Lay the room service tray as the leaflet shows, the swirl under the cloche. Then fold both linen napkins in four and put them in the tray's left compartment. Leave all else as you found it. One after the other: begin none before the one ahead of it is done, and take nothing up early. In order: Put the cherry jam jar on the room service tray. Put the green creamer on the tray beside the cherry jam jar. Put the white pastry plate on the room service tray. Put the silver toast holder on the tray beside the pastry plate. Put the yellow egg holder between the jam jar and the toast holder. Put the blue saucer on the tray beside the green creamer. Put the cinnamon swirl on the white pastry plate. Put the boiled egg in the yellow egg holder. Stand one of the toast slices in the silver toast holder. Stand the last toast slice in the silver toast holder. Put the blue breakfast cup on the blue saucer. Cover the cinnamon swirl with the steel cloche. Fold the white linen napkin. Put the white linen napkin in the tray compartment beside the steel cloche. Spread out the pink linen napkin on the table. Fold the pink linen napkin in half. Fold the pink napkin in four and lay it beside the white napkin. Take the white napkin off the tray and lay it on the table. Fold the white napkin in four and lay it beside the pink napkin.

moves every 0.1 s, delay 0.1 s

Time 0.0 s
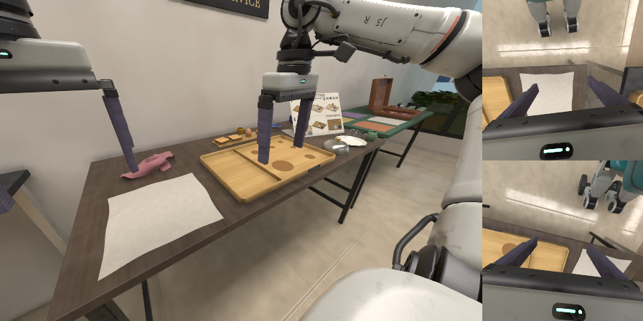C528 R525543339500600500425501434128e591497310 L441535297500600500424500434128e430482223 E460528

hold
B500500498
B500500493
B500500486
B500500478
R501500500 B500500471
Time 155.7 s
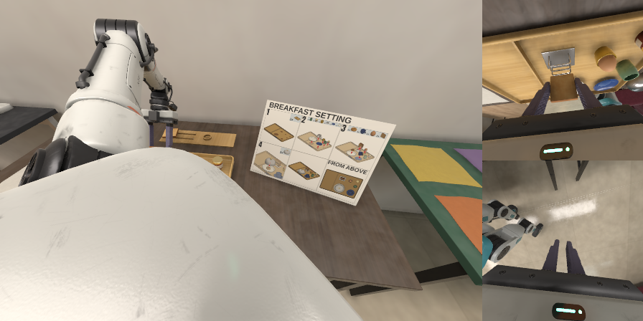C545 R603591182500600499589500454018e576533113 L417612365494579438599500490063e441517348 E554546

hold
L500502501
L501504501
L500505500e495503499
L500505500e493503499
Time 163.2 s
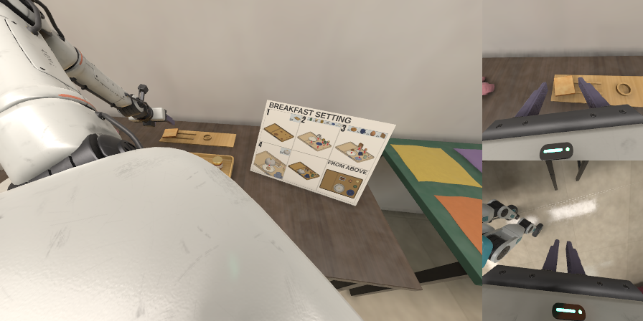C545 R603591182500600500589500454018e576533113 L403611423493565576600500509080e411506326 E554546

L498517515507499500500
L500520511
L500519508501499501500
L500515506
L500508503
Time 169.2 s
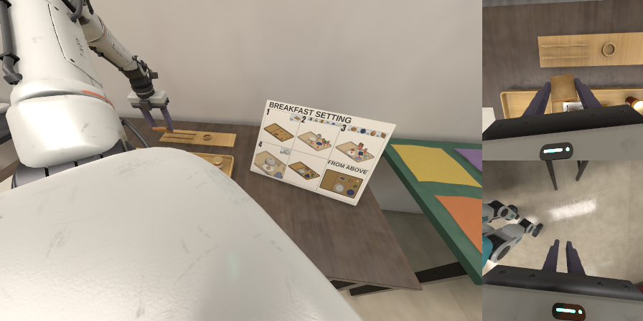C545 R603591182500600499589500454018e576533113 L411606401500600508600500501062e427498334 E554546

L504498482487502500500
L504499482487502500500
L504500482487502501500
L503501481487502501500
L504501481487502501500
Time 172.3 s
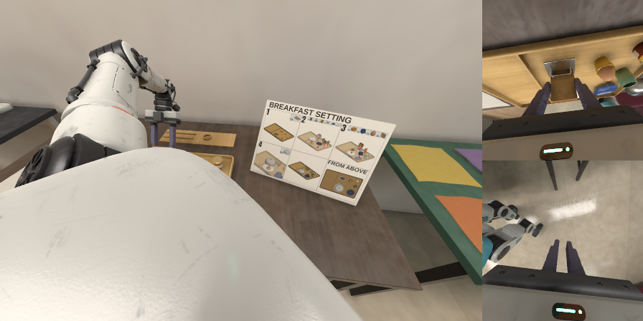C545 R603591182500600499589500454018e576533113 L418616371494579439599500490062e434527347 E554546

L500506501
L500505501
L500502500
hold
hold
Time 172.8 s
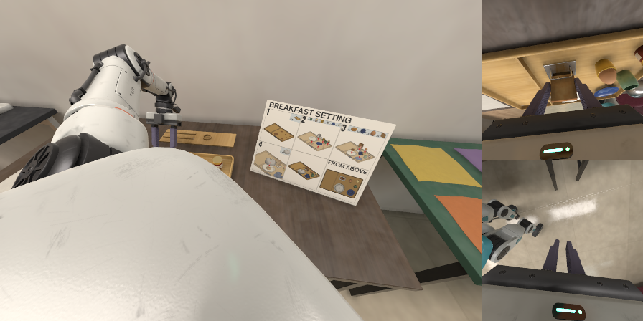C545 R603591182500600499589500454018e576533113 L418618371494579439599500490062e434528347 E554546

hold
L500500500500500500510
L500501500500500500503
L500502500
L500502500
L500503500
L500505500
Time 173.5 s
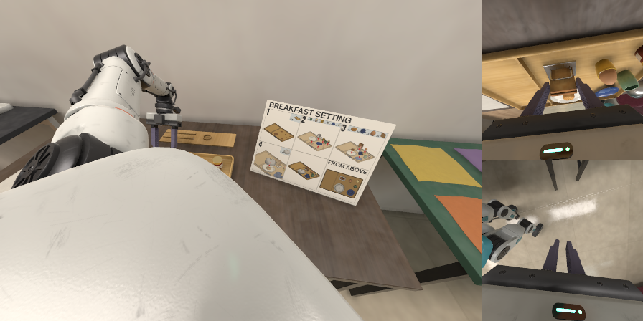C545 R603591182500600499589500454018e576533113 L418619371494579439599500490066e434529348 E554546

L500500500
hold
hold
hold
hold
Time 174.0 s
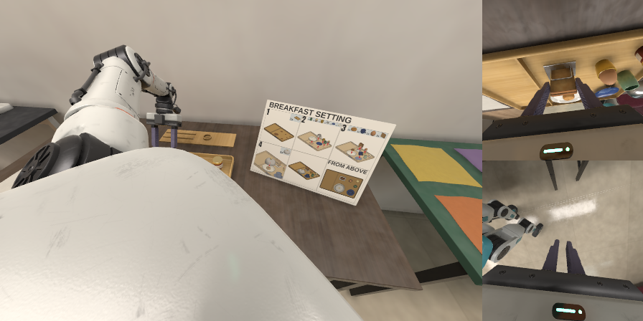C545 R603591182500600499589500454018e576533113 L418619371494579439599500490066e434529347 E554546

hold
L500500500500500500525
hold
hold
hold
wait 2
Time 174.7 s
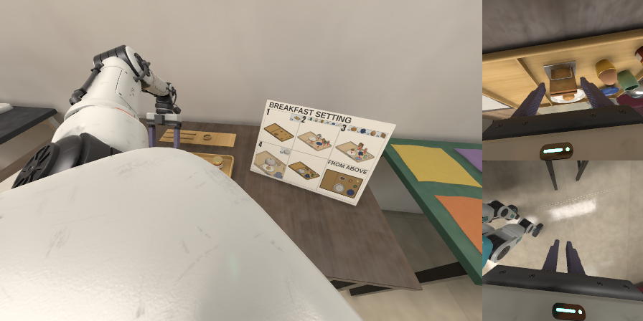C545 R603591182500600499589500454018e576533113 L418619371494579439599500490091e434529347 E554546

L500489504500500500509
L501478508
L502469511
L500465512500502500500
L498467511500507499500
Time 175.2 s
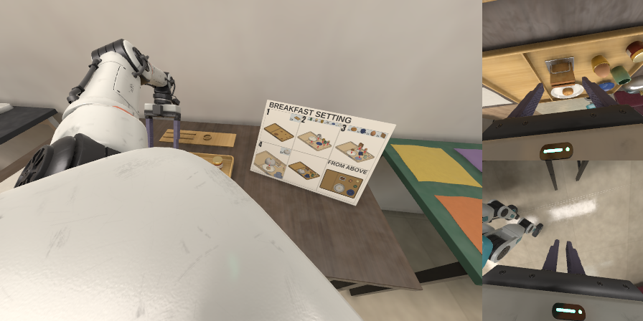C545 R603591182500600499589500454018e576533113 L418606375494580440599499489100e435525347 E554546

L496471508500511498500
L494478505501514497500
L493485502501516497500
L493488502501516497500
L493488502501516497500
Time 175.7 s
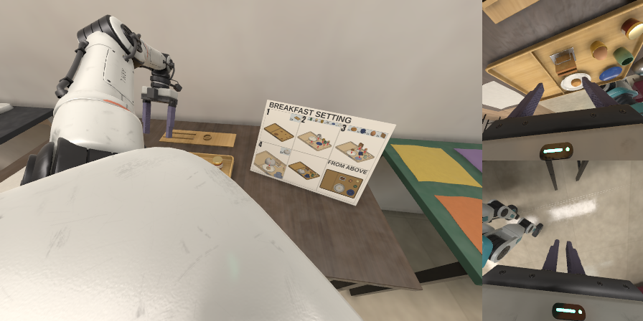C545 R603591182500600499589500454018e576533113 L415595378483581445593495463100e435515345 E554546

L493488502501516497500
L493488502501516497500
L493488503502515497500
L493488503502515496500
L494488503501516496500
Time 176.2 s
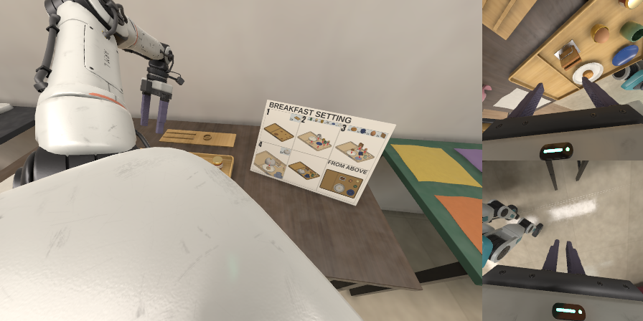C545 R603591182500600499589500454018e576533113 L410588380472585455575490434100e433504341 E554546

L494488503501516497500
L494488503501516497500
L494488503502516497500
L494488503502515497500
L494488503501515497500
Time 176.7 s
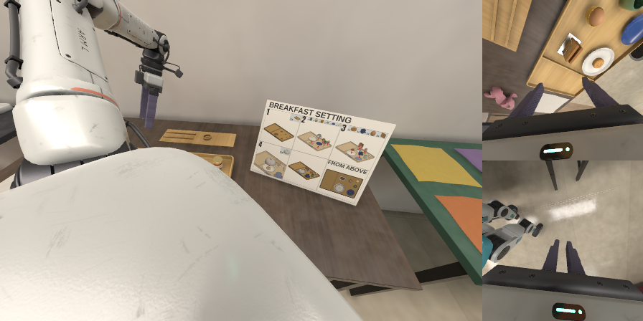C545 R603591182500600499589500454018e576533113 L408582381466588467554489416100e431495334 E554546

L494488504501516497500e497485488
L495488504501516496500e496485487
L495488503501515496500
L495488503502515497500
L495488504502516497500
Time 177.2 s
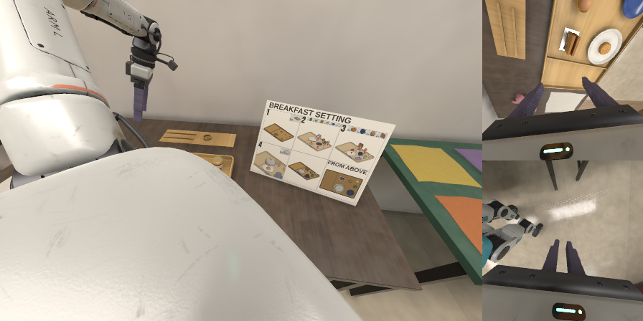C545 R603591182500600499589500454018e576533113 L405576383463591480525489404100e428488326 E554546

L495488503501516497500
L495488503501516497500
L495488503502515497500
L496488503502515496500
L496488504501516496500
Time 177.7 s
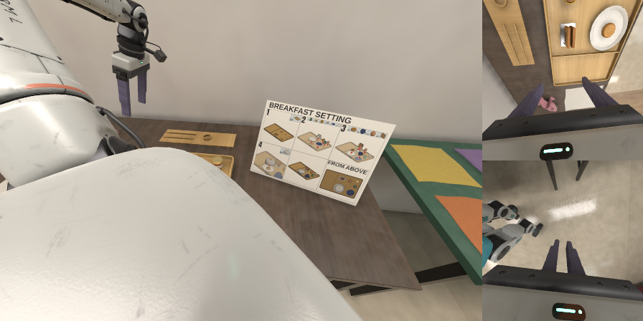C545 R603591182500600499589500454018e576533113 L402569385465594494495492400100e422483317 E554546

L496488504501516497500
L496488503501515497500
L496488503501515497500
L496489503502515497500
L496489503502514497500
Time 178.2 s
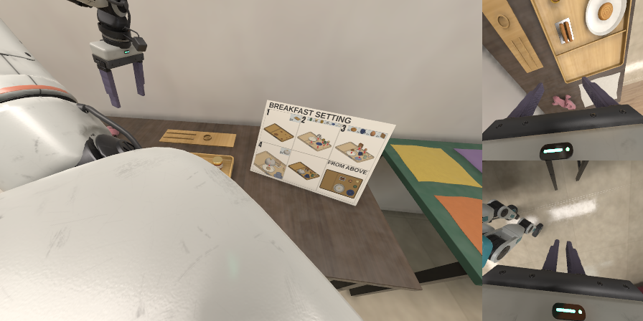C545 R603591182500600499589500454018e576533113 L400562387471595507465496407100e415482309 E554546

L497490502501513497500
L497491502500511498500
L497493502501509498500
L499494502501507498500
L499496501500506499500
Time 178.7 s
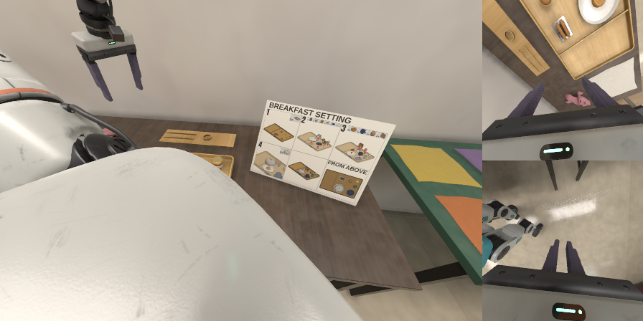C545 R603591182500600499589500454018e576533113 L398558388477596514447500415100e410484304 E554546

hold
L500499500
hold
L500500500
hold
B500500494
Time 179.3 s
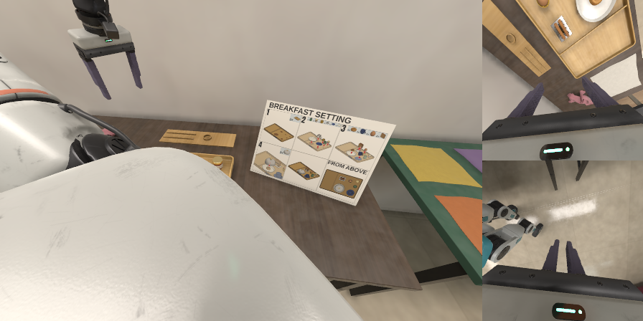C545 R603591182500600499589500454018e576533113 L398557388478597514444499417100e410484304 E554546

B500500482
B500500470
R500500499 L502499500 B500500458
B500500448
R500500499 L501500501 B500500440
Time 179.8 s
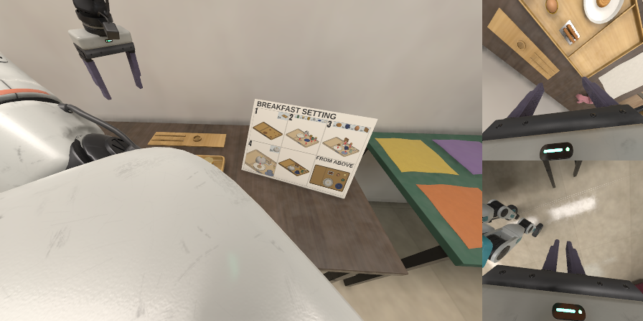C545 R603591182500600499589500454018e576533113 L399557388478597514444499417100e410484304 E554546

B500500433
L501500500 B500500428
B500500425
L500500500501501500500 B500500424
B500500425
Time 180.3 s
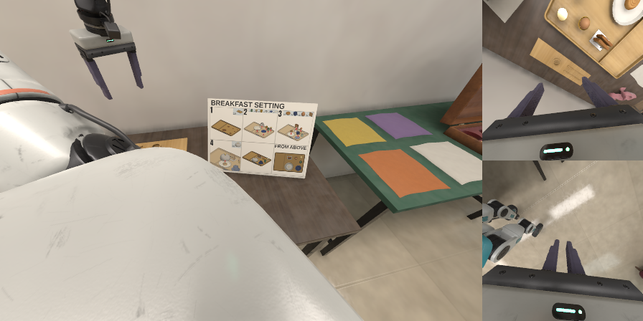C545 R603591182500600500589500454018e572532110 L399557388478597514444499417100e413484306 E554546

B500500429
B500500435
B500500442
B500500450
B500500461
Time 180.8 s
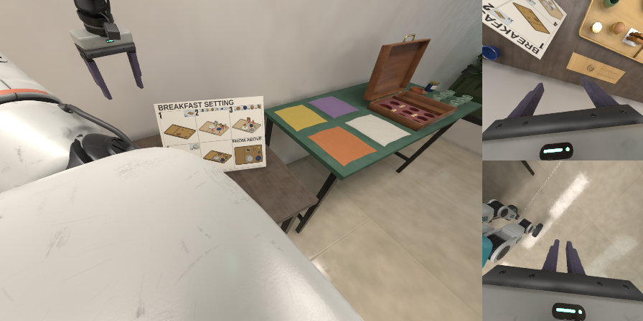C545 R603591182500600500589500454018e574532111 L399557388478596515444500417100e412484305 E554546

L499500500 B500500473
R500500501 L498500499500499499500 B500500485
L498500499 B502500495
R500500501 B511500500
B524500501
